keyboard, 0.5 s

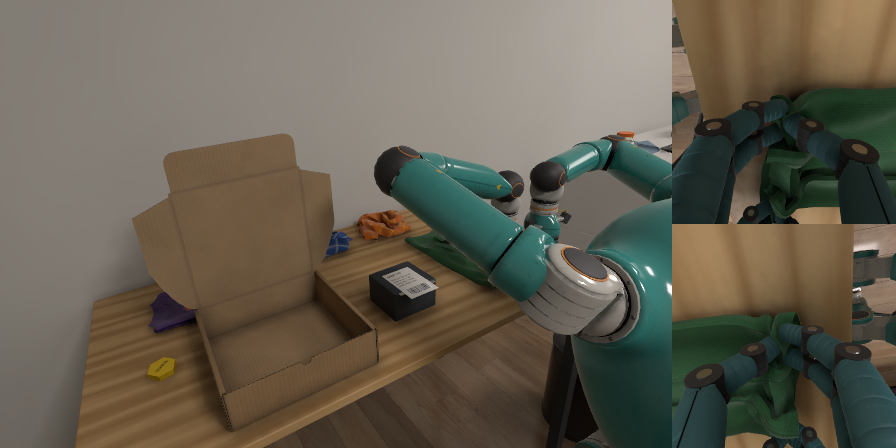R 469 523 859, 0 100 0, 35 0 -94, 0, tips 0 -11 145, 12 4 146, -12 5 146. L 354 524 817, -1 100 0, -40 0 91, 0, tips 0 8 145, 12 -5 146, -12 -7 146. Base. Camera 1362, -3 39 92, 100 9 0

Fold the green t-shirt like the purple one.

R> a11 r39 w30 q1 L> a14 r38 w27
